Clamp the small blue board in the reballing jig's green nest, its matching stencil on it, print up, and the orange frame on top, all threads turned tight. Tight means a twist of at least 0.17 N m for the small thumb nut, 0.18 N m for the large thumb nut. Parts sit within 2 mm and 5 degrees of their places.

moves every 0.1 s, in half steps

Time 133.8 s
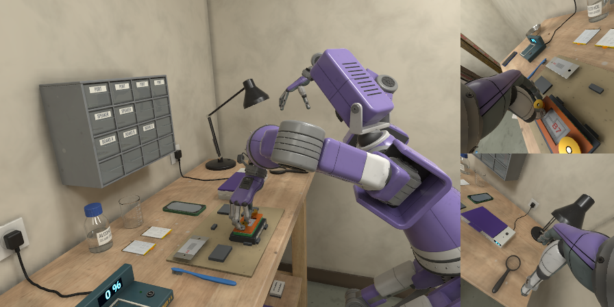C514 R576538595500600500404500530096t515488623i521606624m504606625r487607622e663523574 L505599449501600500569499572018t516470624i523436625m506437624r490459558e535532398

L498500498502616502500e526578388
L498500498502614502500t499490497r500499499e538586389
L498498498500612502500
L498498498500614502500
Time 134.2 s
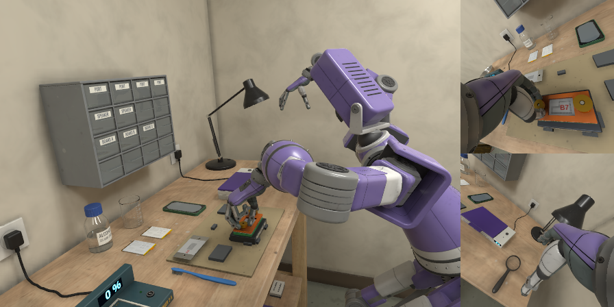C514 R576538595500600500404500530096t515488623i521606624m504606625r487607622e663523574 L505599449501600499600499498018t516470624i523436625m506437624r490458556e543548376

L498498500502612502500i500503499r500499499
L498498500502608502500
L498498498502606502500
L498498500502600502500
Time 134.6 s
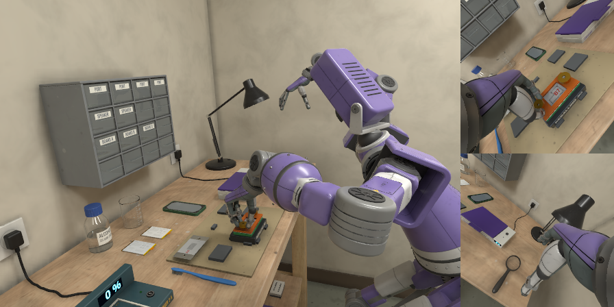C514 R576538595500600500404500530096t515488623i521606624m504606625r487607622e663523574 L505599448501600499569499428018t516469624i523436625m506437625r490457556e553556364

L498500500502596502500t498491497e502506498
L498500500502594500500
L498498500502598500500
L498498500502604500500
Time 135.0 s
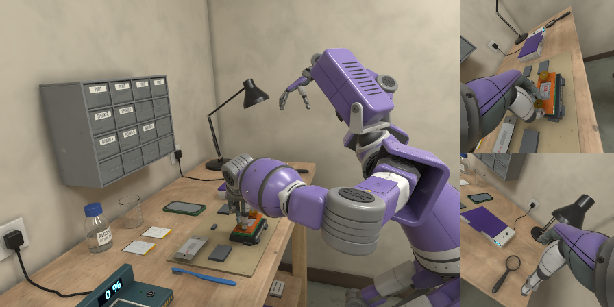C514 R576538595500600500404500530096t515488623i521606624m504606625r487607622e663523574 L505599448500600500506500400018t515469624i523436625m506437625r490457556e550557366

L498500502500608500500
L500500502500614500500
L500498502500616500500
L500500502500614500500e438494584
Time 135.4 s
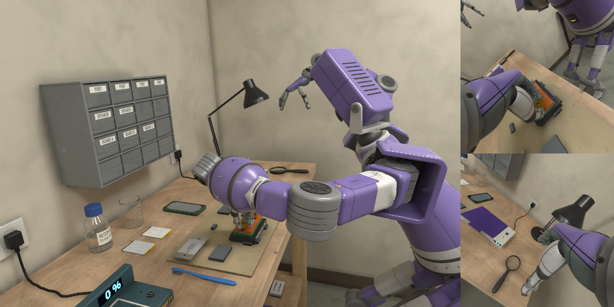C514 R575538595500600500404500530096t515488623i521606624m504606625r487607622e663523574 L505599448500600500439500421018t515469623i523436625m506436625r490457556e537558379

L502500502498614500500e444486590
L502498500498616500500
Re500500498 L502498500498616500500e464480585
L502500500498616500500e477450578
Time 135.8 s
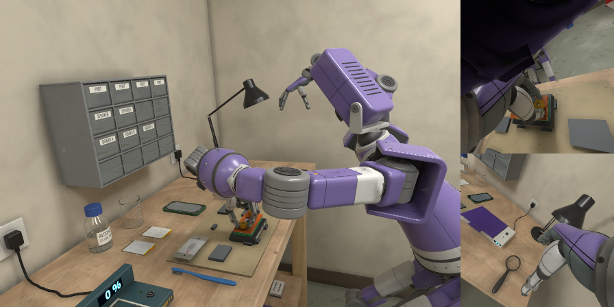C514 R575538595500600500404500530096t515488623i521606624m504606625r487607622e663523574 L505600449500600502400500502018t515469623i523436625m506437625r490457556e528555397

L502498500496616502500t498492498m500503499e491426571
L500498500496614502500t499496500i500502500m500501500e502424560
L500498498498612502500t501500500i500499500m500499500e507440542
L500498498498558500500t500501500
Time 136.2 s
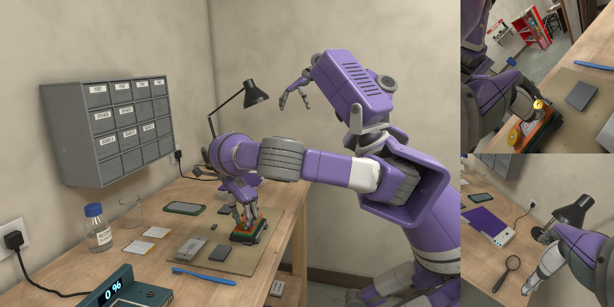C514 R576538595500600500404500530096t515488623i521606624m504606625r487607622e663523573 L505599449500600501432499573020t515471624i524435625m506436625r490457556e528541409

L500500498498466500500t500502500i500498500m500498500e502494500
L500500498498408500500t499502500i500497500m500498500
L500500498498388500500t500502499i500497500m500497500e507508463
L500500500500388500500i500499500
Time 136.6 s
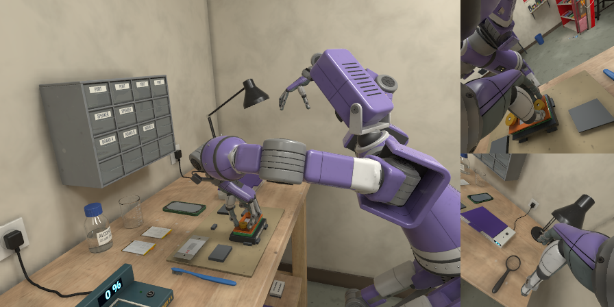C514 R575538595500600500404500530096t515488623i521606624m504606625r487607622e663523573 L505599449500600500404500528025t515473624i524433625m506433625r490457556e528542405

L500500500500386500500t500502500i500499500m500497500r500502504
L500500498502388500500t500502501r500501505e526530414
L500500498502390500500t500502501i500498501r500500506e536536405
L502500498500390500500r500501506
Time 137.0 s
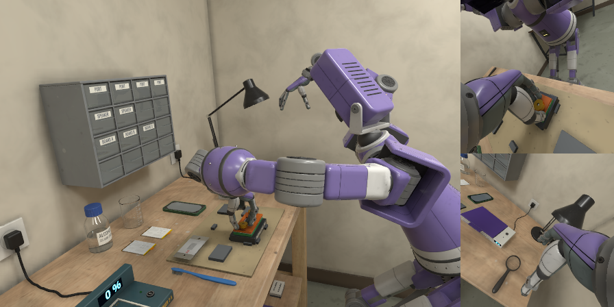C514 R575538595500600500404500530096t515488623i521606624m504606625r487607622e663523573 L505600449500600499421500438030t514475624i524431625m506431625r490458561e534547389

L502498500500386500500
L500498500500388502500t500501500r500501503e560532414
L500500500500386502500
L500500500502390502500r500500501
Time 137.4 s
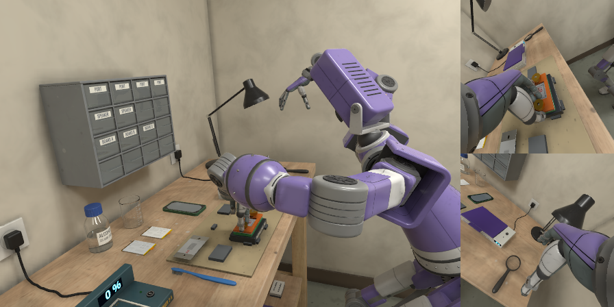C514 R575538595500600500404500530096t515488623i521606624m504606625r487607622e663523574 L505600448500600499493499400031t514476624i524430626m506430625r490459565e546552371

L502498500502398502500
L502500500502404500500
L500500502502404500500e521520481
L500500502500404500500
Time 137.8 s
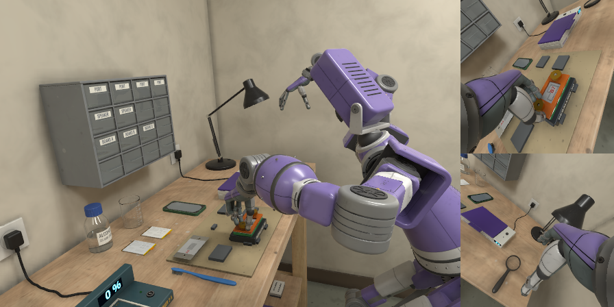C514 R576538595500600500404500530096t515488623i521606624m504606625r487607622e663523573 L505600449501600500560499420031t514476624i524430626m506430625r490460566e554555363

L500500500500402500500e487506509
L500498500500398502500
L498500500500394500500
L498500500500392500500
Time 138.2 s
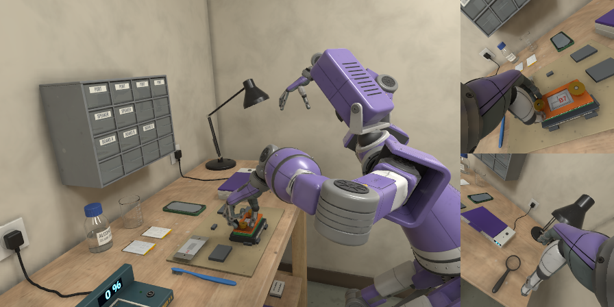C514 R576538595500600500404500530096t515488623i521606624m504606625r487607622e663523573 L505599448501600500599499483031t514476624i524430626m506430625r490460566e548554368

L498500502498388500500e430458587
L500500502498386500500e433452599
L500498500498386500500e443456602
L500500500498386500500e455460599
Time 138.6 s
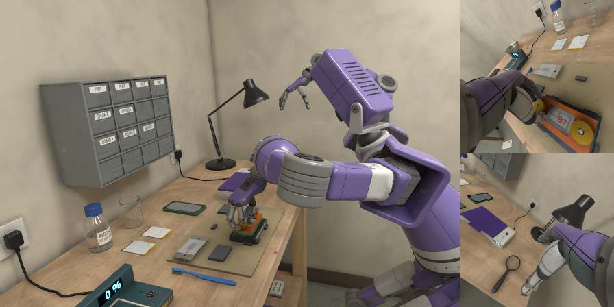C514 R575538595500600500404500530096t515488623i521606624m504606625r487607622e663523573 L505599449500600501579499561031t514476624i524430626m506430625r490460566e535545387

L500502500498388498500e470452594
L500500500498386498500t501499500i500502499e484444589
L500498500498400498500t501493500i500508499m500506500e491460569
L500498500498414500500t500489500i500511500m500511500e496472552
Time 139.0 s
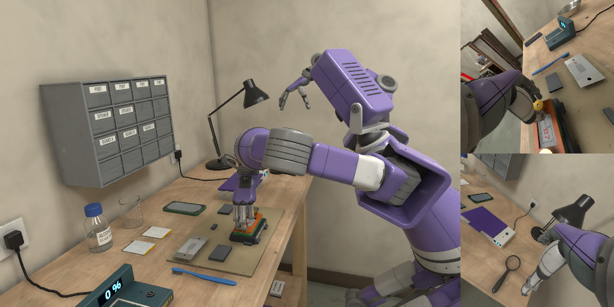C514 R576538595500600500404500530096t515488623i521606624m504606625r487607622e663523573 L505599449500600500513500599023t515473624i524435625m506434625r490460566e531536404

L500500498498426500500t500497499i500501500m500501500e503468544
L500500498500446500500t501494498i499501499m500500499r500500498e508464536
L500500500500474500500t503489496i499502498m500501498r500500497
Lt502490498
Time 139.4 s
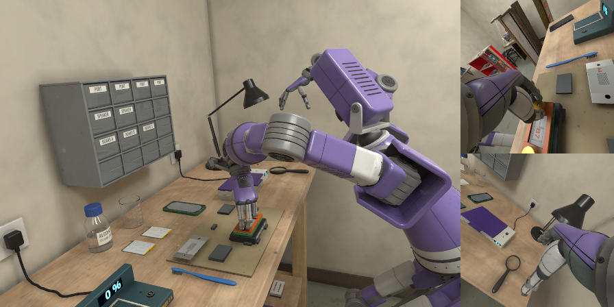C514 R576538595500600500404500530096t515488623i521606624m504606625r487607622e663523574 L505599449500600500481500598020t515470624i523437625m506435624r490460564e532530412

Lt501492498m500503499r500500497
Lt501493499r500500497
L500500498500530500500t501492498
L500500498500574500500t501490497i500504499r500500497e514488473
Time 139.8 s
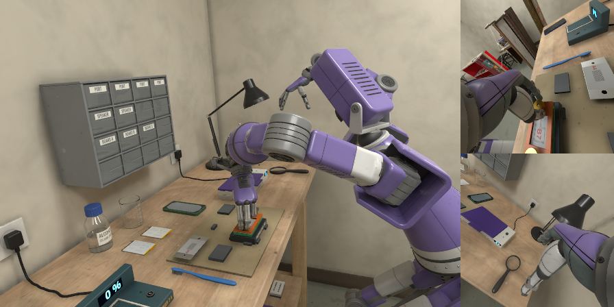C514 R575538595500600500404500530096t515488623i521606624m504606625r487607622e663523574 L505599449500600500496500600019t515471624i523437624m507436624r490460560e532530411

L500500498500604500500e517496451
L500500498500614500500r500499497e513518429
L500500498500616500500e514538411
L500500498500616500500t500490498e519556398
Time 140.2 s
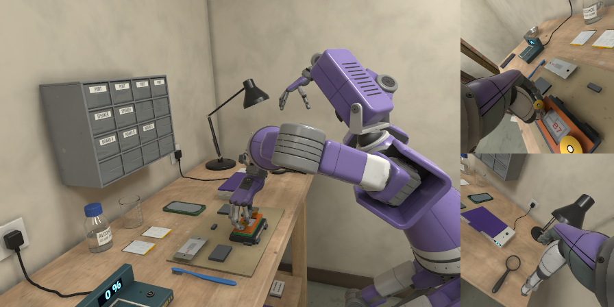C514 R576538595500600500404500530096t515488623i521606624m504606625r487607622e663523573 L505599449500600500571500570019t516471624i524437624m507436624r490459557e535533397

L500500500502612500500r500499499e528572390
L500500500502612500500e539586391
L500500498500614500500t499490497r500499499
L498500498500614502500
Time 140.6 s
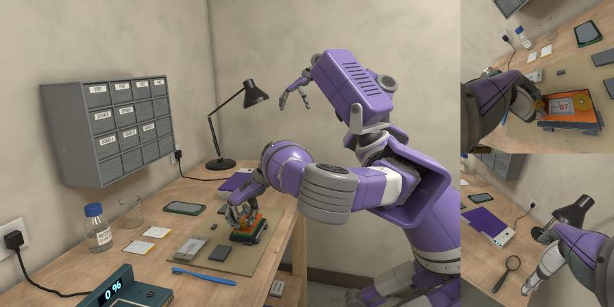C514 R575538595500600500404500530096t515488623i521606624m504606625r487607622e663523574 L505600449501600499600499496018t515470624i524437625m507436624r490457556e543548376

L498500498502612502500
L498500498502604500500
L498500498502600500500
L498500498502596500500e521510483
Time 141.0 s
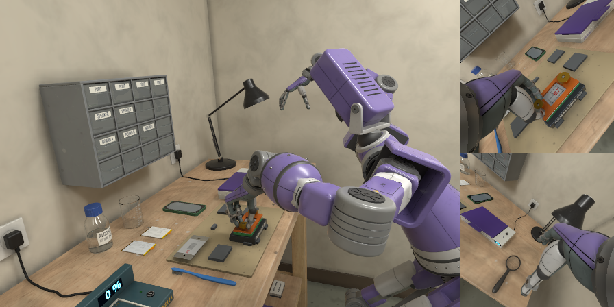C514 R576538595500600500404500530096t515488623i521606624m504606625r487607622e663523574 L506600449501600499570499428018t515470624i524437625m507436624r490457556e553556364

L498500498502596502500
L496498500502598500500
L496500500502598500500
L498500500502602500500
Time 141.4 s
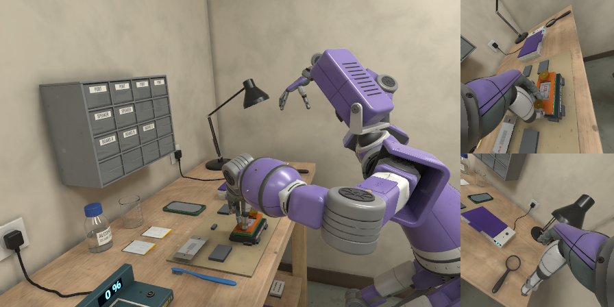C514 R576538595500600500404500530096t515488623i521606624m504606625r487607622e663523573 L505600448500600499505499400018t515469624i524436625m507435624r490457556e550557366

L498500500502610500500
L498500502502612500500t499492498m500504499
L498500502500614500500
L500500502500612500500e440492586
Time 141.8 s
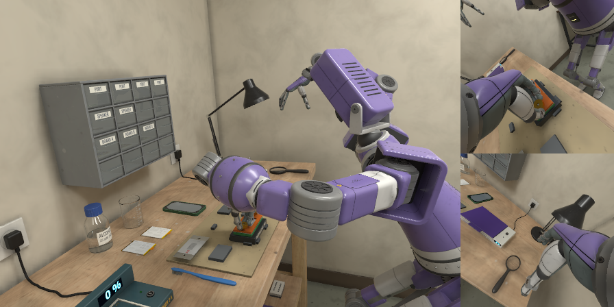C514 R575538595500600500404500530096t515488623i521606624m504606625r487607622e663523573 L505600448499600500431500427018t515469624i524436625m507435625r490457556e538558379

L500500502500616498500
L500500502498616498500e454486591
L500500502498616500500e464480585
L500500502500614500500e477458576
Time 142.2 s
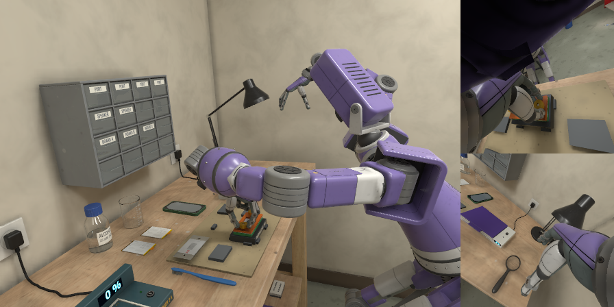C514 R575538595500600500404500530096t515488623i521606624m504606625r487607622e663523573 L505600448500600500400500502018t515470624i524437625m507436624r490457556e528555397

L500500502500616500500t499492498m500503499e489434571
L500498502498616500500t499496499i499502500m500501500e502424560
L502500500498612500500t500501500i500499500m500499500e505442544
L502500500498558500500
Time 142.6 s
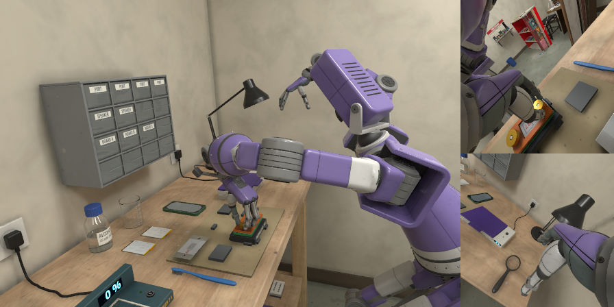C514 R576538595500600500404500530096t515488623i521606624m504606625r487607622e663523574 L505600449500600500432500573021t515471624i524436625m507435625r490457556e527542409

L500500500500466500500t500501500i500498500m500498500e502496498
L500500498500406500500t500502500i500498500m500497500
L500500498500390500500t500502500i500497500m500497500e507508463
L500500500500386500500t500502500
